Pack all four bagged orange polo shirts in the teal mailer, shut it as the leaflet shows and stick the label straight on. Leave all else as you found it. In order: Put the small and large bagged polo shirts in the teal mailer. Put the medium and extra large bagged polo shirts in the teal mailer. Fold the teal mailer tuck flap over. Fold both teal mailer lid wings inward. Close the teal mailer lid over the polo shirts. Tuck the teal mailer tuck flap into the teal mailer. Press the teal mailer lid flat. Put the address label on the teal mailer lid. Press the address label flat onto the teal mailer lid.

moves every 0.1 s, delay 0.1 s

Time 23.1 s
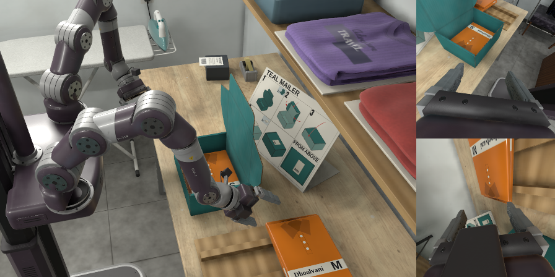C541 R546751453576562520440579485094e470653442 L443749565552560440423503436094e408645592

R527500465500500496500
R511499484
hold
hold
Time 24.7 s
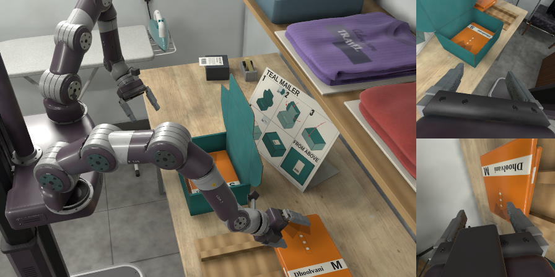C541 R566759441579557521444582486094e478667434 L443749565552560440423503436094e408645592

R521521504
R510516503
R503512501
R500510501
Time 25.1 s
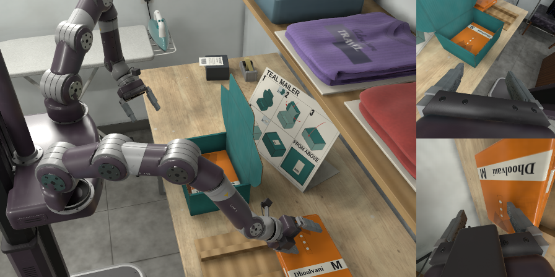C541 R574768443579558520444582486094e483681436 L443749565552560440423503436094e408645592

R497506504500500500500
R493502507
R491502509
R492502509
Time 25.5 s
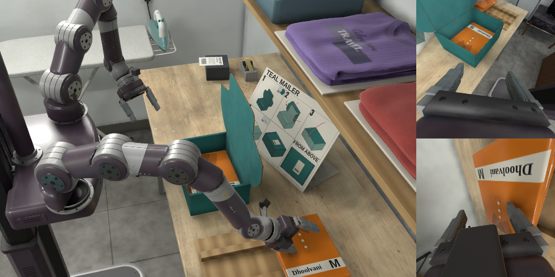C541 R573770445580557520445582486093e483683437 L443749565552560440423503436094e408645592

hold
R497502502
hold
hold
R497492501
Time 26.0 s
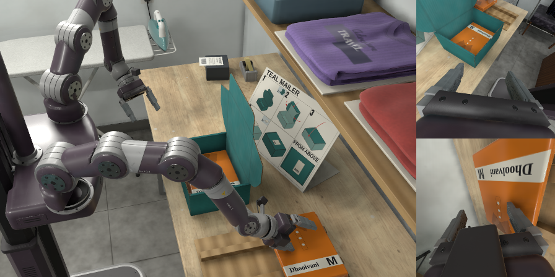C541 R572770447580557520445582486093e483682438 L443749565552560440423503436094e408645592

R490485499
R463492492501502498500
R438507486501503496500e493483488 Le501500499
R459521489
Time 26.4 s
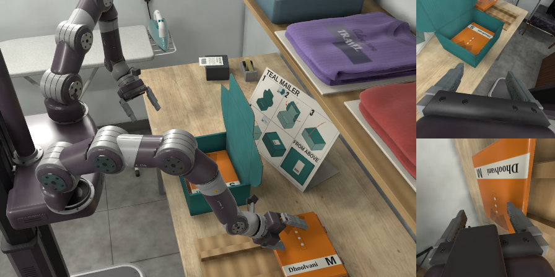C541 R561768445581556519446583487094e481675437 L443749565552560440423502436094e408645592

R495530497500501501500
R513530502
R516522504500500500500
R513510503501500495500
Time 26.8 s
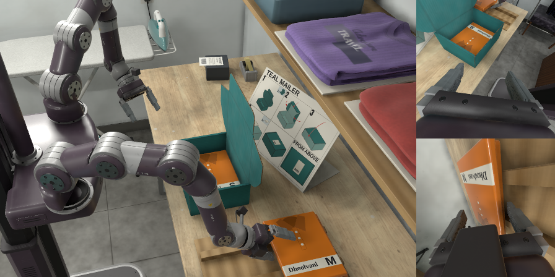C541 R558779444581556518446583488094e483682436 L443749565552561440423502436094e408645592

R508501502502500489500
R507497501503500486500
R507498501503500487500
R505498500502500492500
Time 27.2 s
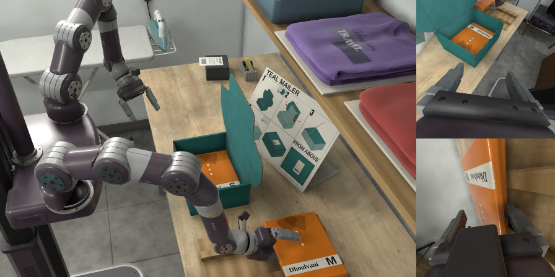C541 R563781445590540521461592492094e484694436 L443749565552560440423503436094e408645592

hold
hold
hold
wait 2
R499498500
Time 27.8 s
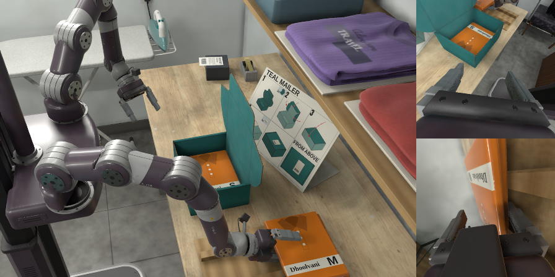C541 R564781445590537521463593492094e484695436 L443749565552560440423502436094e408645592

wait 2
R499497500500500500460
R499496500500500500460
R499496500500500500460
R499496500500500500460
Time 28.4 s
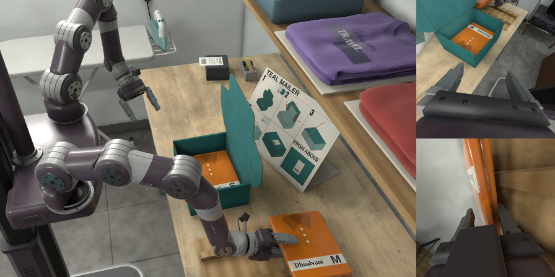C541 R564780445590537521463593492046e484695436 L443749565552560440423502436094e408645592

R499495500500500500460
R498496500500500501465
R498496500
R498493499
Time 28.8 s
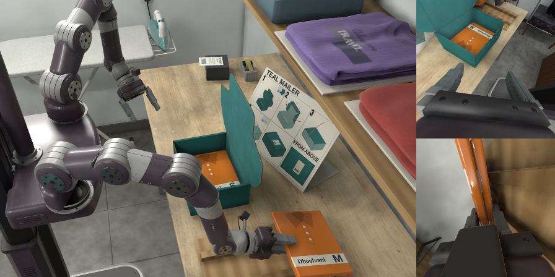C541 R564778445591536521465593492034e484693436 L443749565552560440423502436094e408645592

R498478499
R497463499499500502500
R497453499497500502500
R493454499495499503500
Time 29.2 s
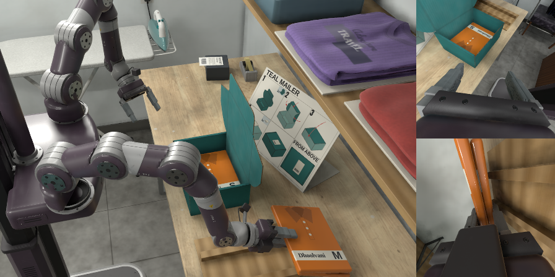C541 R563767445589540520461591491033e483683436 L443749565552560440423502436094e408645592

R482457495493498505500
R470461491491497506500
R462467490492497506500
R458471489493498506500
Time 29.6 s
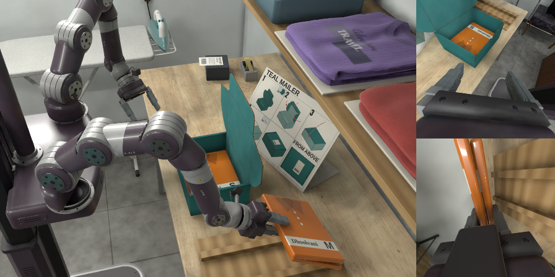C541 R552751442583552517451585478033e475661436 L443749565552560440423502436094e408645592

R454474490495498506500
R452476493496498505500
R451478498496499504500
R451478504497499503500
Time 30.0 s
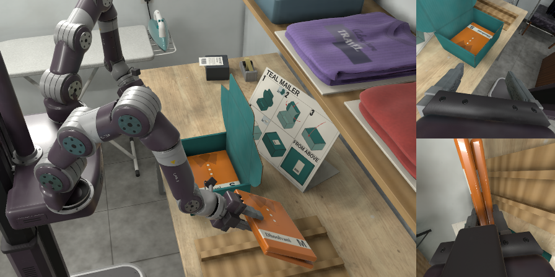C541 R529740439576563515443576470033e458639435 L443749565552560440423502436094e408645592

R453479513498499503500
R456481523499499503500
R463483534501499502500e465481522
R470485542e463488525 Le499500499
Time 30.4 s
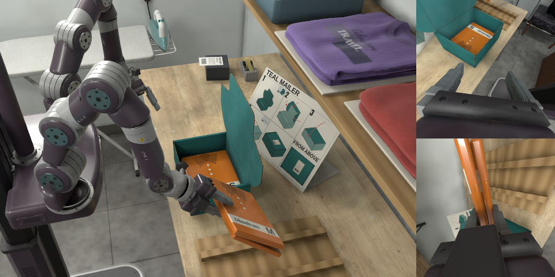C541 R511733446573567514439572468033e446630439 L443749565552560440423502436094e408645592

R477488547502500500500e468493525 Le500500501
R481490550503500500500
R484492552503499499500
R487495553504499498500
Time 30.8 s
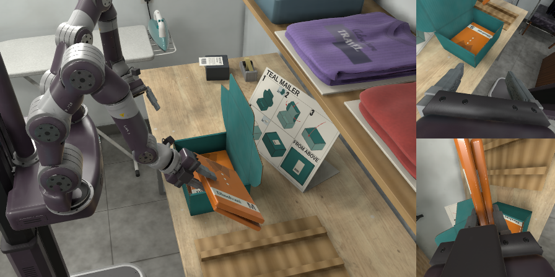C541 R501729467571569514437572471033e433626451 L443749565552560440423502436094e408645591

R488497553504500498500
R488499553504500498500
R488500554505500497500
R487501554505500497500
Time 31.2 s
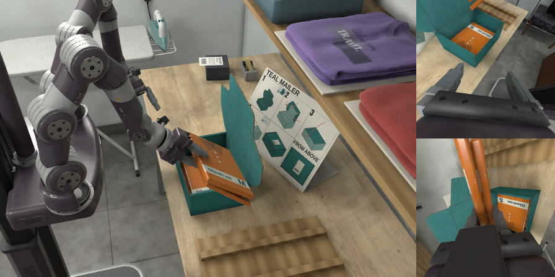C541 R495729490573567516437574475033e430627462 L443749565552560440423502436094e408645591

R487502553505500498500
R487504553505500498500
R487505552505500497500
R487505548504500497500
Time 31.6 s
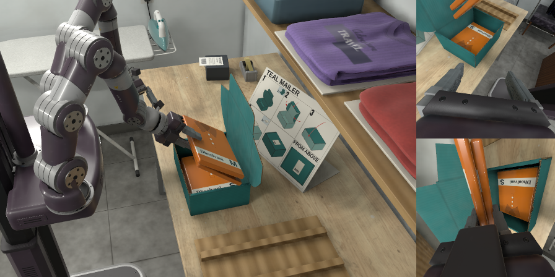C541 R489732513574565518438576481033e429631477 L443749565552560440423502436094e408645591

R491502530503499498500
R496498510
hold
hold
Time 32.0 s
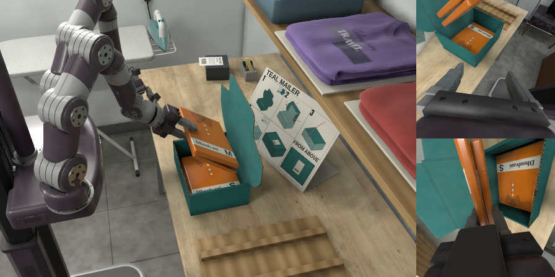C541 R486734524575563520439577483033e428635485 L443749566552560440423502436094e408645591

hold
R499498501
hold
hold
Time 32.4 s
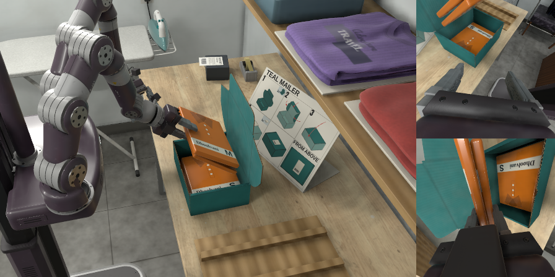C541 R487734524575563520439577483033e428635485 L443749565552560440423502436094e408645591

R503519500502500495500
R507540501503500491500
R507547502503500492500
R506543501502500495500
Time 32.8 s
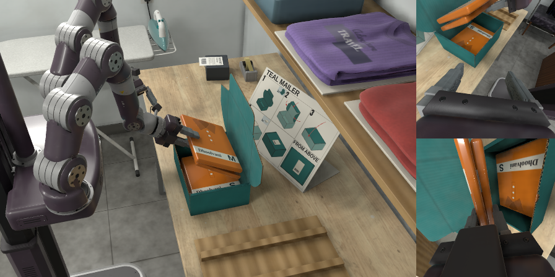C541 R489746525580556522446583485033e432644493 L443749565552560440423503436094e408645591

R505534499501500497500
R503523499
R500511498
R499502498
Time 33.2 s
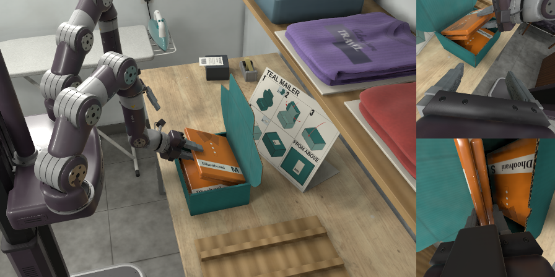C541 R492760526581554522448584487033e438660502 L443749565552560440423502436094e408645591

R499498499500500498500
hold
hold
hold
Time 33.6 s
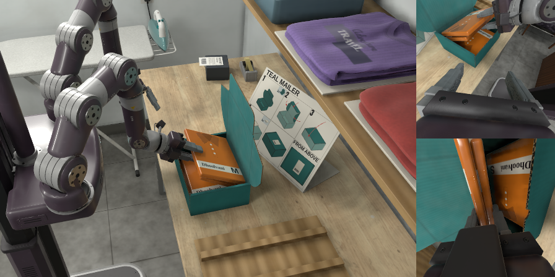C541 R491760526582553522448585486033e438661502 L443749565552560440423502436094e408645591

hold
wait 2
R499498499501500499540
R499498499501500499540
R499498498500500499540
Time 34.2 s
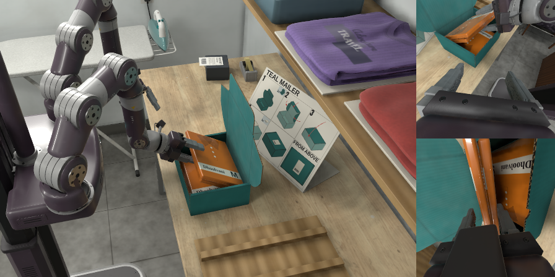C541 R491760526582553523448585487066e438661502 L443749565552560440423502436094e408645591

R499499498500500499521
hold
hold
R501501499499500504500
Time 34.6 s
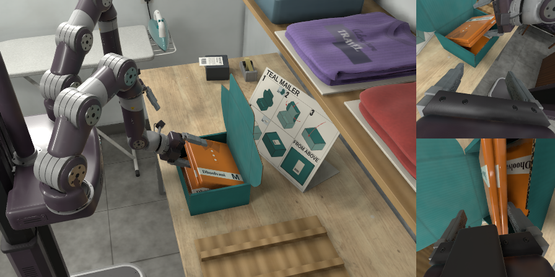C541 R491760526582553523449585487094e438661502 L443749565552560440423502436094e408645591

R503506499497500511500
R504509499496500516500
R505509499495500517500
R504509499495500517500
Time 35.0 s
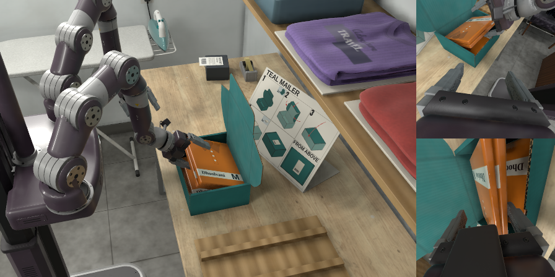C541 R493763526571567519435574483094e440658500 L443749565552560440423503436094e408645591

R504509499496499517500
R503509499496499518500
R501510498495500518500
R499509499496500516500
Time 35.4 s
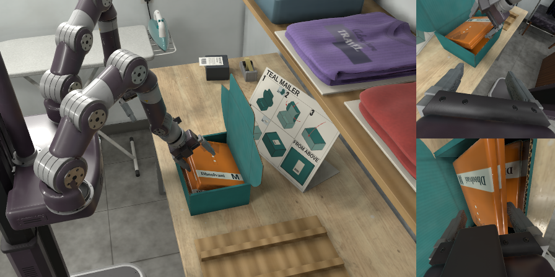C541 R494768525550585513418552477094e446655496 L443749565552560440423503436094e408645591

R498507499497500513500
R498506498497500511500
R495500499498500509500
R492484499500500505500
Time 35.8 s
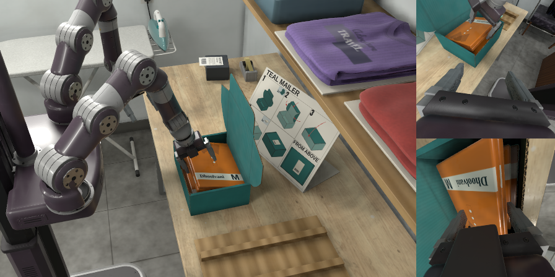C541 R493771525533594508409534475094e452655496 L443749565552560440423502436094e408645591

R491471496501500499500
R493469491502500493500
R496470489503500489500
R497469488503500487500
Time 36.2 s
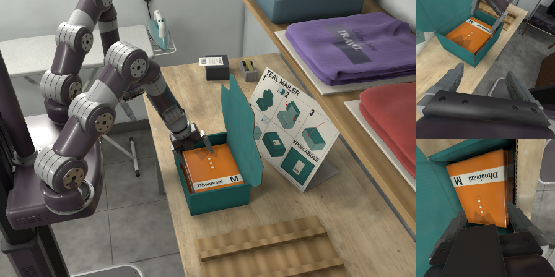C541 R491760523537592510411539476094e447647492 L443749565552560440423502436094e408645591

R497468488504500486500
R498478492503500490500
R499491496501500496500
R499498498500500499500
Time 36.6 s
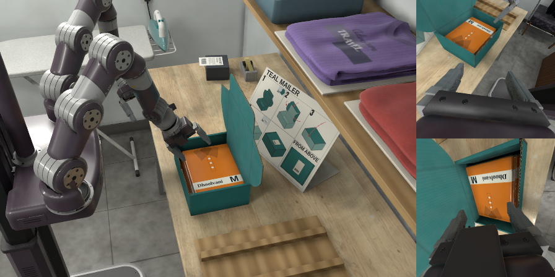C541 R490749520552584514418554478094e440638487 L443749565552560440423503436094e408645591

R500500499
hold
R500498499500500500460
R507483502501500497460
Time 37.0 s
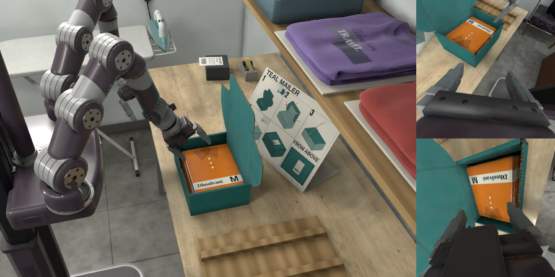C541 R490749520552584514419554478091e440638487 L443749565552560440423502436094e408645591

R518465507502500492474
R524456509502500490500
R525454509502501490500
R525454509503501490500
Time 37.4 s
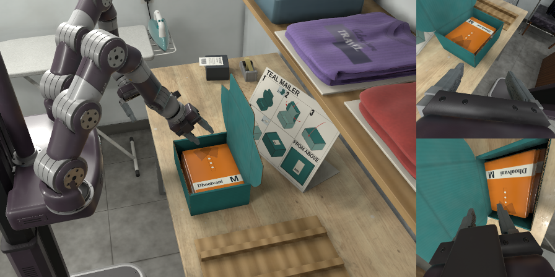C541 R498734524561577517425563479050e437634483 L443749565552560440423502436094e408645591

R525454510503500490500
R525453510502500490500
R525453510502500490500
R525454509503500490500
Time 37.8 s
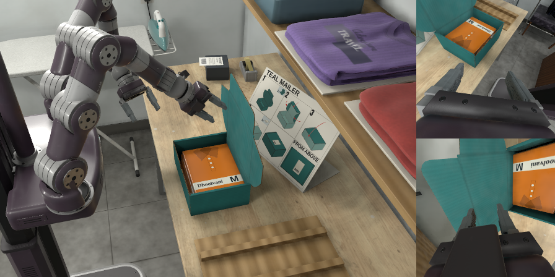C541 R510713529572567519435574482050e434630478 L443749565552560440423502436094e408645591

R524455509503500490500
R515469506502500493500
R505487501
hold
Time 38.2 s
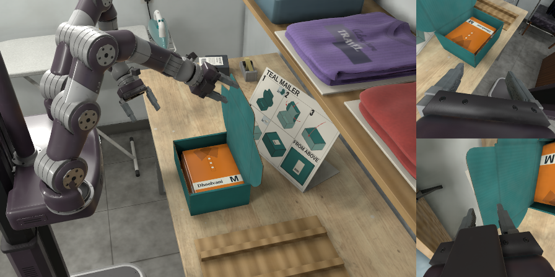C541 R518698532579558521444582485050e433628476 L443749565552560440423502436094e408645591

hold
hold
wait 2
R499500498
hold
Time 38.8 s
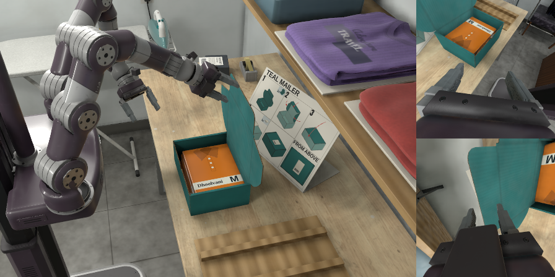C541 R518698532579558522444582485050e433628476 L443749565552560440423502436094e408645591

R499500498
hold
hold
R515509503
R530519508
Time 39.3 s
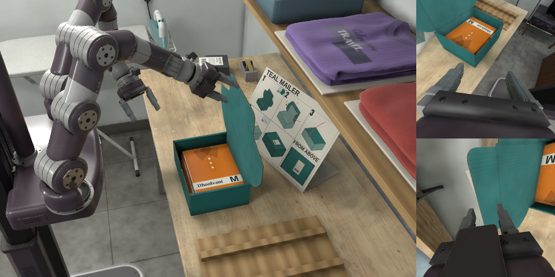C541 R518698532579558522444582485050e433628476 L443749565552560440423502436094e408645591

R528522507
R516519504501500498500
R504509500502500491500
R496500497504500484500
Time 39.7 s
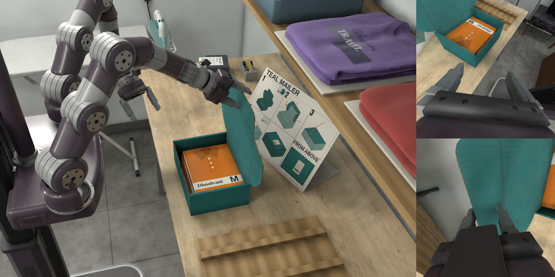C541 R529708536579557521445582485050e442636482 L443749566552560440423502436094e408645591

R493499497505499482500
R494501498505499482500
R494501499505500482500
R492503499504500484500
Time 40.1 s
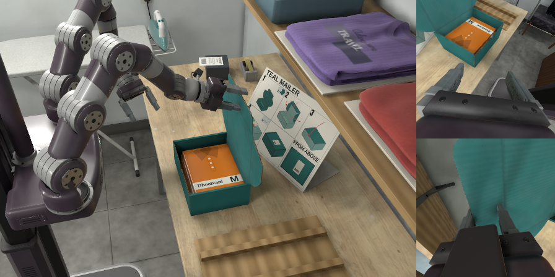C541 R527707535591533524468594491051e442638485 L443749565552560440423503436094e408645591

R486509497503499489500
R480516495501499495500
R479524495
R482532495499500502507
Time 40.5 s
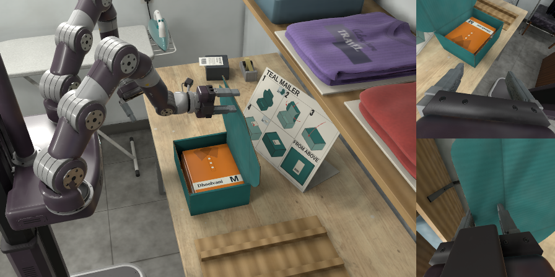C541 R522708533596513526487599497053e442642490 L443749565552560440423503436094e408645591

R488534497499500503500
R492531498498500504500
R494531498497500508500
R496531498497500512500
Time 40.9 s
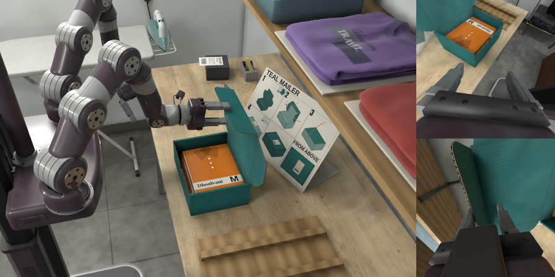C541 R515721532595517526483599496051e443648495 L443749565552560440423502436094e408645591

R503528499496499514500
R507521498497500513500
R493506482498500510500
R476491465498500507500
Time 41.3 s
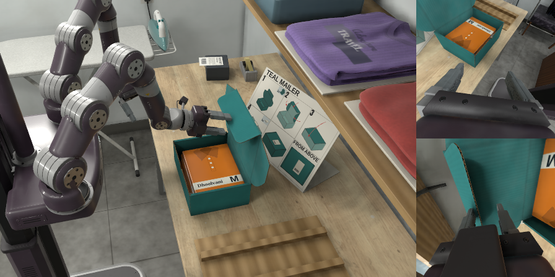C541 R516732532591534524467594491051e445650495 L443749565552560440423503436094e408645591

R468483457498500505500e484468476
R471483456500500504500e486470474
R492492454503498504500e503482469
R516502452506496504500e522494462
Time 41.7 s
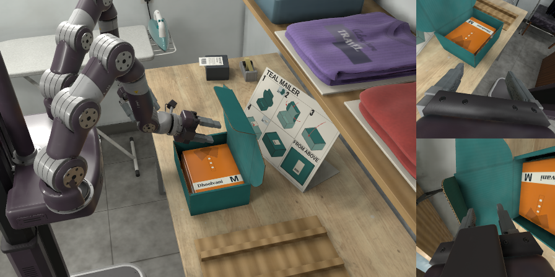C541 R505727515587542525459591489050e440637484 L443749565552560440423503436094e408645592

R529507451507494504500e532501457
R532509450507493504500e534505453
R532508451506492504500
R532508453505491504500
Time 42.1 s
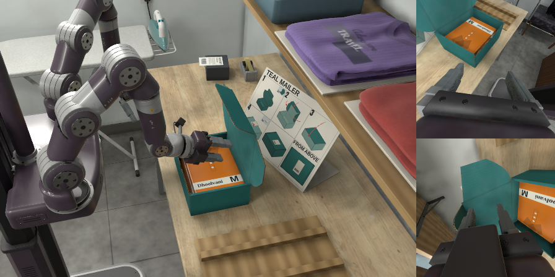C541 R516730494582545536454589494050e452637466 L443749565552560440423502436094e408645592

R533508457504489504500
R537509462502486505500
R543510473499484505500
R543510484497485504500
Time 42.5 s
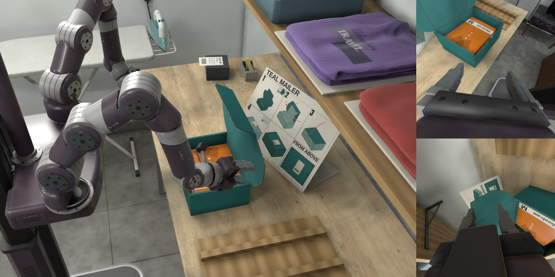C541 R532734476571548552449586490050e464643445 L443749565552560440423503436094e408645592

R526506493498490502500
R507501498
hold
hold
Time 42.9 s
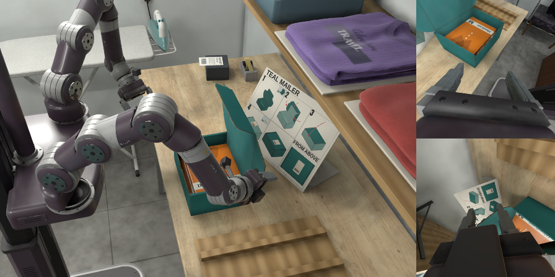C541 R545737471560552561448583480050e470650439 L443749565552561440423502436094e408645592

hold
hold
R501499501
R500499502
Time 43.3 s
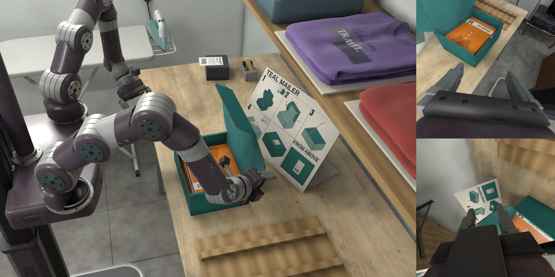C541 R544737471561552560448583481050e470650439 L443749565552560440423502436094e408645592

R499499501499500500500
hold
hold
hold
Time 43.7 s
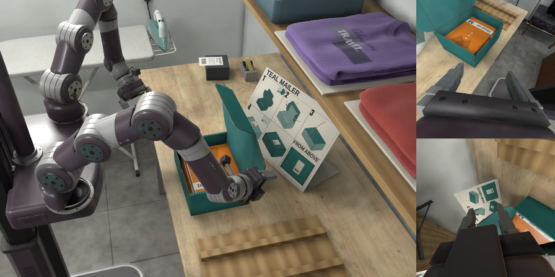C541 R545737472561552560448583480050e470650440 L443749565552560440423503436094e408645592

hold
L496501499501502502500
L491505499502504505500
L485509501503505509500
L480513504506507512500
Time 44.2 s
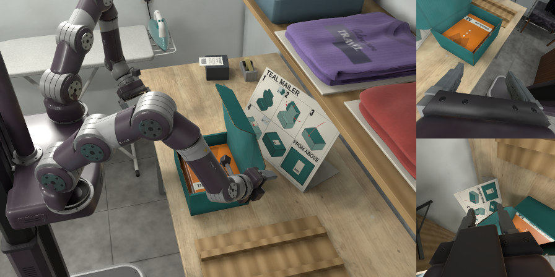C541 R545737472561552560448583480050e470650440 L441750565548563439421501438094e408645592

Re501500500 L476517509510508515500e502497491
L473519517514509518500e503496489
L472519528518509519500e505495490
L476518542524508517500e505494489
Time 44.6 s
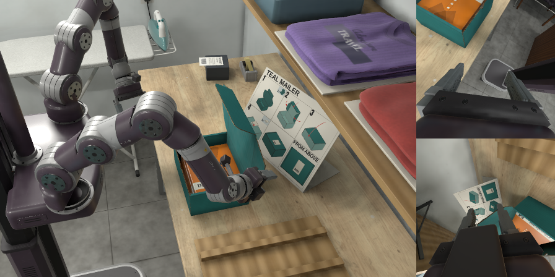C541 R545737472561552560448583480050e470650440 L431758569526579444416490447094e409644589

Re500501500 L484514555529507514500e505494486
L497506565534506509500e506493486
Re502500500 L514497572537506502500e506493485
L532486573538506494500e505494485
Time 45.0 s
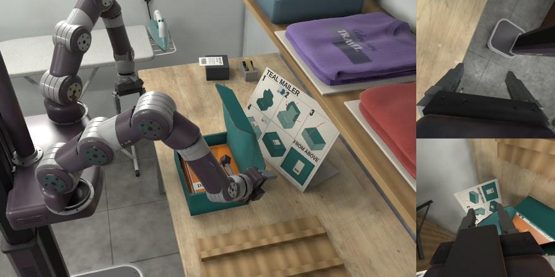C541 R545737472561552560448583480050e470650440 L424764592503598480412493452094e410641585

Re501501500 L551473567536507485500e503494483
L568461554531509477500e503494484
Re501501500 L577451536525512471500e500494485
Re502500500 L580444515516515468500e498495485
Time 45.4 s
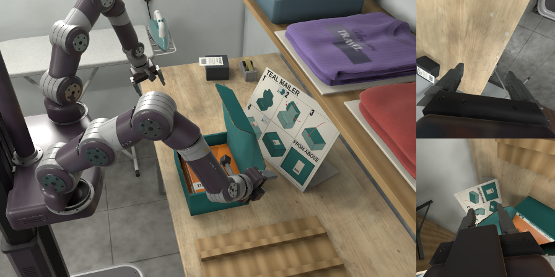C541 R545737472561552560448583480050e470650440 L446754621523593530411532467094e413639578

L576442493508517468500e497494487
Re501501500 L566443478500518470500e496495488
L552447468494518474500e494495490
L536454462490518480500e494495492
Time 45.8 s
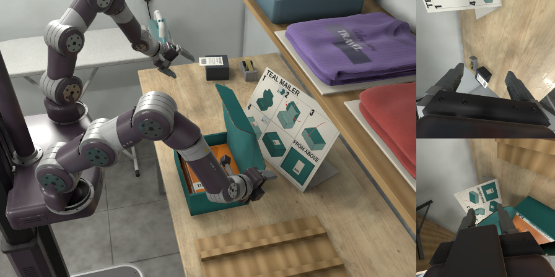C541 R545737472561552560448583480050e470650440 L479730621568567531431572493094e411636572

Re501501500 L524462460488518486500e493497492
L514470461487517492500e494497494
L505477464487515496500e495497496
Re501502500 L500483469489513499500e496500496
